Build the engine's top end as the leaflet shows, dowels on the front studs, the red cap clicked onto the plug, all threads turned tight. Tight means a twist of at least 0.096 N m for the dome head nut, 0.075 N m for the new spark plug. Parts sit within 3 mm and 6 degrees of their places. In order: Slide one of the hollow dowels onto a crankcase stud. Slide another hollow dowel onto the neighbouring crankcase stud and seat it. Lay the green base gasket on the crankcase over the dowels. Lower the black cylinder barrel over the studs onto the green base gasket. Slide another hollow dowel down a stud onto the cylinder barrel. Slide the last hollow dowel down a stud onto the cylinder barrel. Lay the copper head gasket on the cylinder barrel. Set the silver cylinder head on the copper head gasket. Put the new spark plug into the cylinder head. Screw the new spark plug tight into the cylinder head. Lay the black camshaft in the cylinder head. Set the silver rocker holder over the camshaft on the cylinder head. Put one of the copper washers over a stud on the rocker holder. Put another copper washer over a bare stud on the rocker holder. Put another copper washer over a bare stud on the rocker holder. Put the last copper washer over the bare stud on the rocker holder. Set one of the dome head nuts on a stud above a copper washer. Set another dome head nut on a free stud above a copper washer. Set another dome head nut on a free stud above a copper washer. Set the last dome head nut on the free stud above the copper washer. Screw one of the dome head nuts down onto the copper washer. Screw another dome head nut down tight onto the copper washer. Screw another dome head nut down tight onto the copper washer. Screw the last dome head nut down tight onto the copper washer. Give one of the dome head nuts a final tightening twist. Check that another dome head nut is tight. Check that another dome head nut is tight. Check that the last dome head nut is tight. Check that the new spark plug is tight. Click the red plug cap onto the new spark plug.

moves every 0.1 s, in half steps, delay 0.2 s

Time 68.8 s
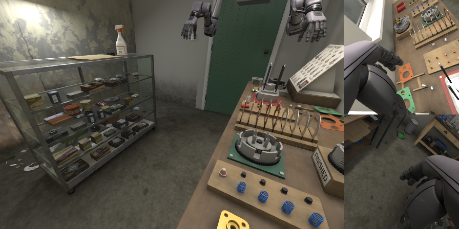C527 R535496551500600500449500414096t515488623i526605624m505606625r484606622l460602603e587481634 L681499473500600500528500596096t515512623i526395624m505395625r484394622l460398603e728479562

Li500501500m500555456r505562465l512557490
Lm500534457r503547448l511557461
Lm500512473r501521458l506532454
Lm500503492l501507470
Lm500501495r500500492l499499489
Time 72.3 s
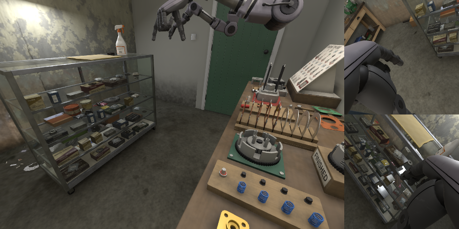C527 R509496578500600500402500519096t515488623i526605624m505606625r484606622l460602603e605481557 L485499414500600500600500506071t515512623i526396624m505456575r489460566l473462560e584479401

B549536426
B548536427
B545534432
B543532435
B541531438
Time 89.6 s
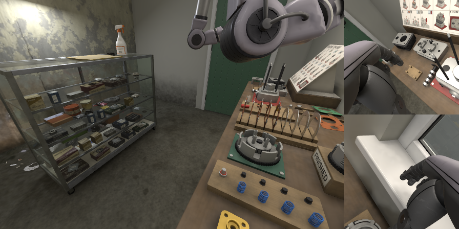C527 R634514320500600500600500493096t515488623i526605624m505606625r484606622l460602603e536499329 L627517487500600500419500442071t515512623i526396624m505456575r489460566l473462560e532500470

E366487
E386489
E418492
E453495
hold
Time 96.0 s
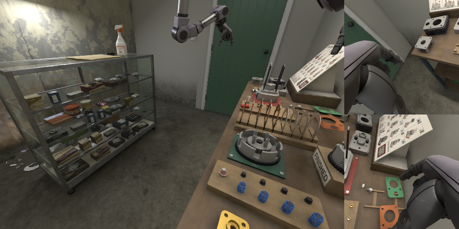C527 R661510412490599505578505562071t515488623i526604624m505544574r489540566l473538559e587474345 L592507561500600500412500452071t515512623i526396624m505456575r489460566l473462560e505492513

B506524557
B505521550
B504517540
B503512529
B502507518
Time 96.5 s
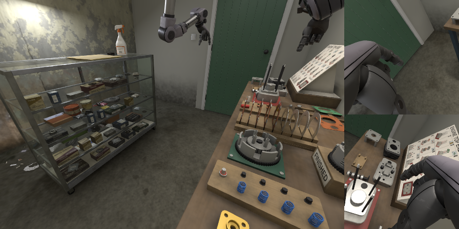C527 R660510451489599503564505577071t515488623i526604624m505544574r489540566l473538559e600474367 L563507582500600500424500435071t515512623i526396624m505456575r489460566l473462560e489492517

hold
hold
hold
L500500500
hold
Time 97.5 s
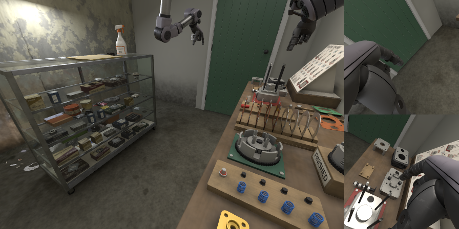C527 R659511461488599502558505581068t515489623i525601625m505544574r489540566l473538559e606471372 L553507587500600500428500431071t515512623i526396624m505456575r489460566l473462560e484492518

R542532466505478515500t500510501i499489494
R546546455504472517500t500510496i499490489
R528564452504474517500t500511491i500491486
R505584454505476515500t500511487i499491490
R479596457503482513500t500510487i499490495
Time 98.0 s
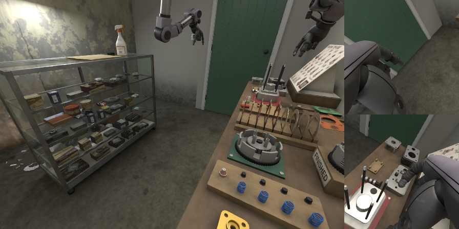C527 R668520452476597501540509591043t515505623i524582617m505544574r489540566l473538559e618460369 L554507587500600500428500431071t515512623i526396624m505456575r489460566l473462560e484492518

R465596462502486509500t500510492i499490499
R460598463501488507500t500510497i499495500
R460598463501488507500t500508499i499495500
R460598466501488507500i500496500
R459598464501488507500
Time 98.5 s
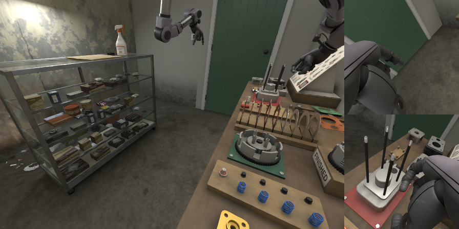C527 R661545441465594500525510596020t515521609i523569610m505544574r489540566l473538559e610471375 L553507587500600500428500431071t515512623i526396624m505456575r489460566l473462560e484492518

R463592466501488507500t500501500
R467586468502488506500t500502500
R469572474501490504500t500502500
R475556480500492503500t500499500i500499500
R485538486500494503500t500505498i499494497m500500499r500500499l500500499
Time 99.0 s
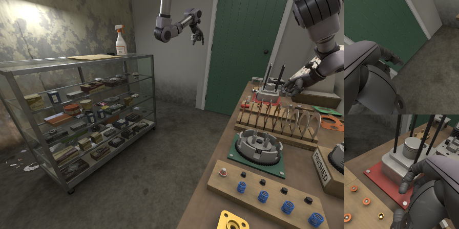C527 R651569432459591498515509599014t516525609i523565610m505544574r489540566l473538559e607479385 L554507587500600500428500431071t515512623i526396624m505456575r489460566l473462560e484492518

R493522492t500501500i500500499m500499500r500500499l500500501
R498510494t500503499i500498499l500499500
Rt500500501i500503502m500500501r500500501l500500501
Ri500502501r500500501
hold
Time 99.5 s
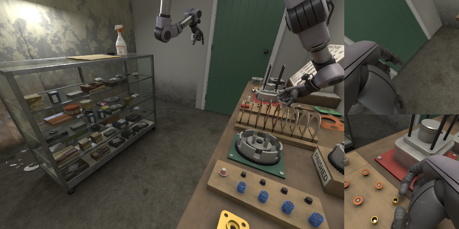C527 R647578429457590496510509599010t516528608i522563608m505543574r489540565l473538560e608482391 L554507587500600500428500431071t515512623i526396624m505456575r489460566l473462560e484492518

hold
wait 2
R498504504
R494510508
R489518512
R486522515
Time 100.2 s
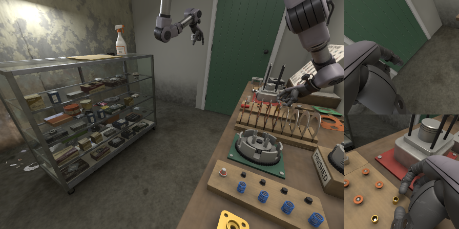C527 R647579429458590496510509599010t516529608i523565609m505544575r489540566l473538560e608482392 L554507587500600500428500431071t515512623i526396624m505456575r489460566l473462560e484492518

R489520512
R495516507
R500514503
R500512500
hold
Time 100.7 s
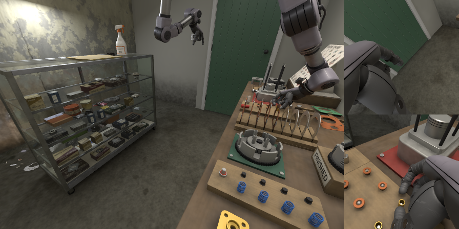C527 R644583431457590496510509599010t516529608i523565609m505544575r489540566l473538560e608484397 L553507587500600500428500431071t515512623i526396624m505456575r489460566l473462560e484492518

hold
Rt500502501i500499501
Rt500505501i500496501
hold
Rt499504500i499495500
Ri500495500
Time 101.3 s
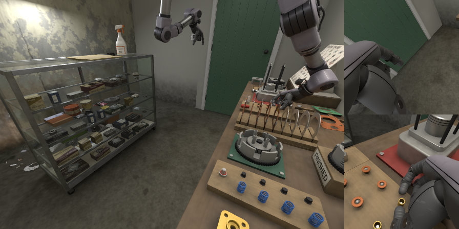C527 R645584432458590496510509599009t516530609i522563610m505544575r489540566l473538560e608484398 L554507587500600500428500431071t515512623i526396624m505456575r489460566l473462560e484492518

Ri500495500
Rt499498500i500495500
Ri499495500
Ri499495500
Ri499495500
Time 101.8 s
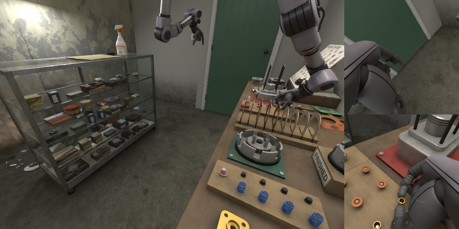C527 R645584432458591497510509599005t516530608i522558610m505544575r489540566l473538560e608484398 L554507587500600500428500431071t515512623i526396624m505456575r489460566l473462560e484492518

Ri499495500
Rt499503500i500499499
Rt500506499i500497498m500500498r500500498l500500498
Rm500500497r500500497
Rm500500497l500500497
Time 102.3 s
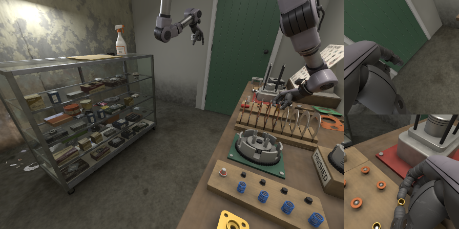C527 R645584432458590496510509599002t516531608i521553609m505544574r489540566l473538560e608484398 L554507587500600500428500431071t515512623i526396624m505456575r489460566l473462560e484492518

R498498501m500500497r500500497
R498494501
R500488500m500500497r500501498l500501498
R502482499r500501498
R500482497
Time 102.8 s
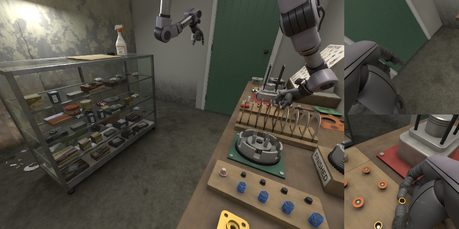C527 R644583432458591496510509599001t516533608i521553609m505544570r489540562l473538556e607484396 L553507587500600500428500431071t515512623i526396624m505456575r489460566l473462560e484492518

R500484500
hold
R500496500
hold
R500500500
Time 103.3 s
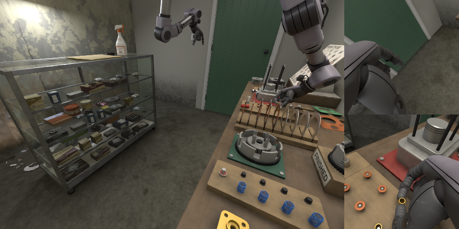C527 R644580431458590496510509599001t516533608i521553609m505544568r488541560l473539555e606483393 L554507587500600500428500431071t515512623i526396624m505456575r489460566l473462560e484492518

R500500500
R500494497500496500500
R502486490500492500500
R504470480500484500500
R505456472501476502500
R507440462501466502500
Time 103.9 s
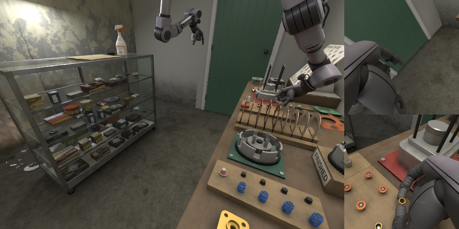C527 R645578431458591495507509599001t516533608i521553609m505544568r488541560l473539555e606482392 L553507587500600500428500431071t515512623i526396624m505456575r489460566l473462560e484492518

R509426455501458502500
R510412447501452502500
R512400440501446502500t501504499i500496499m500500499l500500499
R511398436501444502500
R509398437500442503500t501505499i500495498m500500498r500501499l500500498
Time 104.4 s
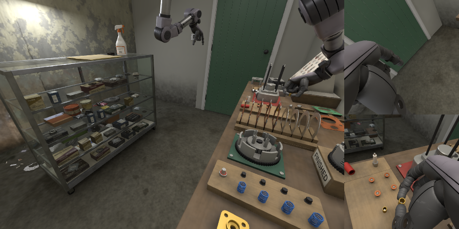C527 R647558418463591480469508595001t516533608i521553609m505544568r488541560l473539555e612471377 L554507587500600500428500431071t515512623i526396624m505456575r489460566l473462560e484492518

R509406440500446503500m500501498r500501498l500501498
R508416448500454503500t501505498m500501498
R506432458500462503500r500500498
R505450466500472503500m500500499
R503466479501482502500
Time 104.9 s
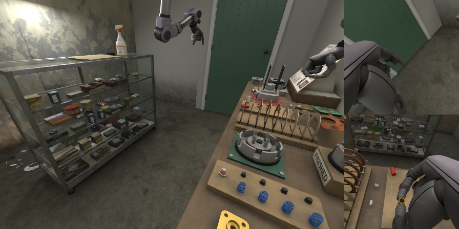C527 R650533402476591465429507570000t516533608i521552610m505545565r488542558l472540552e621453364 L554507587500600500428500431071t515512623i526396624m505456575r489460566l473462560e484492518

R502478487501488502500t501504499
R500490494t501503499i500497498m500500501r500500501l500500501
Rm500500502r500500502l500499501
Rl500499502
Ri500496498m500499502r500499502
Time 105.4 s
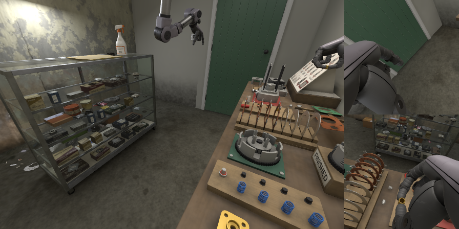C527 R651526397480591463420506560000t516533608i521553610m505544565r488542558l472540553e624446362 L554507587500600500428500431071t515512623i526396624m505456575r489460566l473462560e484492518

hold
B500507505
B500520513
B500535522
B501547529
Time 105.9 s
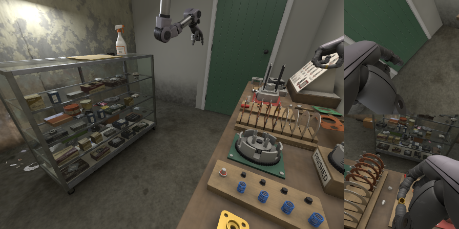C527 R651526399480591463420506559000t516533608i521553610m505543568r488541560l473539554e623447363 L551507588500600500428500430071t515512623i526396624m505456575r489460566l473462560e483492518

B500555534
B500560538
B500559537
B500556535
B500549531
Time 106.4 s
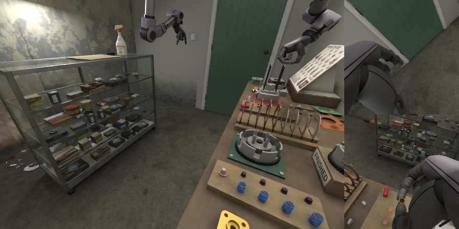C527 R636526434484591461413506549000t516533608i521553610m505543568r488541560l473539555e615447392 L515507610500600500437500422071t515512623i526396624m505456575r489460566l473462560e459492531

B500537524
B500524516
B500511508
B502497511
B507487526
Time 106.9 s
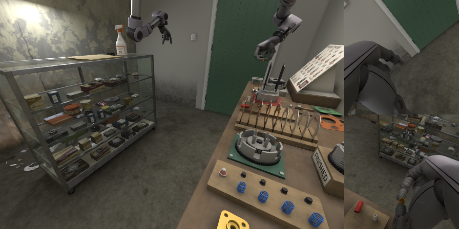C527 R623526460488591459409506540000t516533608i521553610m505543568r488541560l473539555e605447418 L486507623500600500445500417071t515512623i526396624m505456575r489460566l473462560e434492540

B513480544
B517476555
B517475556
B515478551
B511485536
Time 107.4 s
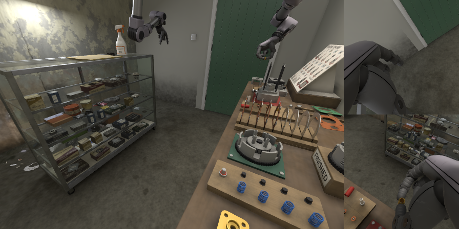C527 R636526478494591458404506528000t516533608i521553610m505543568r488541560l473539555e620447432 L478507621500600500457500410071t515512623i526396624m505456575r489460566l473462560e437492533

B505493517
hold
hold
R500500500
hold
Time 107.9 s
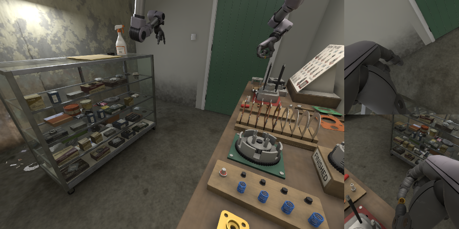C527 R644526490497591458402506519000t516533608i521553610m505543568r488541560l473539555e635447447 L474507619500600500465500406071t515512623i526396624m505456575r489460566l473462560e441492527

hold
R501500498500496500500
R504502493500492500500
R509504487500488500500
R512504482500482500500
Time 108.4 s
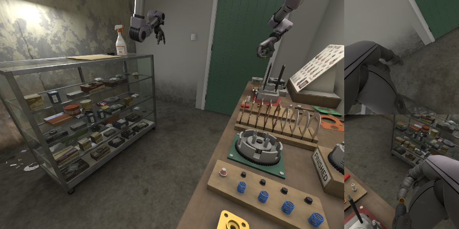C527 R644526490499591458402506516000t516533608i521553610m505543568r488541560l473539555e634447447 L474507619500600500465500406071t515512623i526396624m505456575r489460566l473462560e441492527

R517504477500474500500
R519506472500470500500
R518506474500472500500
R513504478500476500500
R508504485500484500500
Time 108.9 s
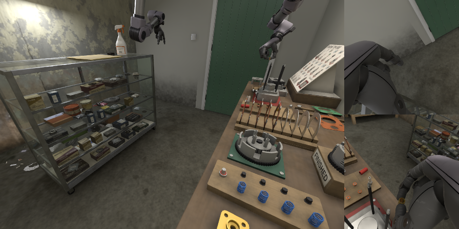C527 R648528484507591459400506496000t516533608i521553610m505543568r488541560l473539555e633449447 L474507619500600500465500406071t515512623i526396624m505456575r489460566l473462560e441492527

R506502490500490500500
hold
R502500499
hold
hold
R501506498498498499500
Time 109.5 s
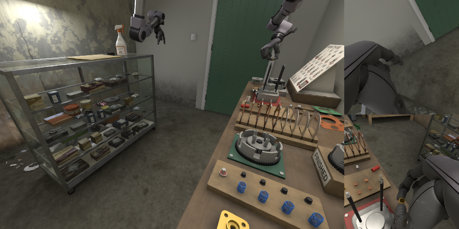C527 R650528481511591460401506485000t516533608i521553610m505543568r488541560l473539555e632450446 L474507619500600500465500406071t515512623i526396624m505456575r489460566l473462560e441492527

R501514498
R498516499
R498514501498500501500
R500514500
R500514500
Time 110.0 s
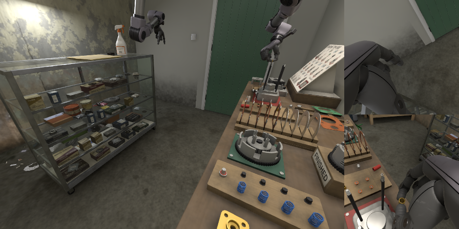C527 R650531481512590459401506484000t516533608i521553610m505543568r488541560l473539555e629455447 L473507619500600500465500406071t515512623i526396624m505456575r489460566l473462560e441492527

R502516499
R500522500
R500538500
R500554500
R500566500
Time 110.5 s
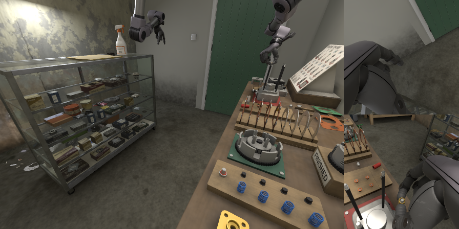C527 R651536481511590458401505484000t516533608i521553610m505543568r488541560l473539555e624462450 L474507619500600500465500406071t515512623i526396624m505456575r489460566l473462560e441492527

R500570500
R500574500
R500572500i500495497
R500572500
R500568500t502504499m500501499r500501499l500500499
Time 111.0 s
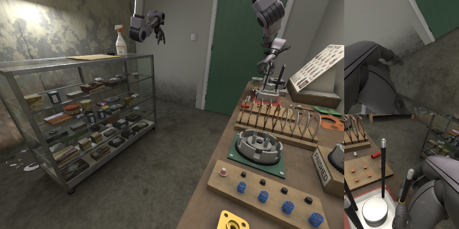C527 R651553481511590458401505485000t516533608i521553610m505543568r488541560l473539555e616474460 L473507619500600500465500406071t515512623i526396624m505456575r489460566l473462560e441492527

R501552502i500495497m500501498r500501498
R501538502l500501498
R500524500m500500498
R500516500t501505498
R502508499t501504499
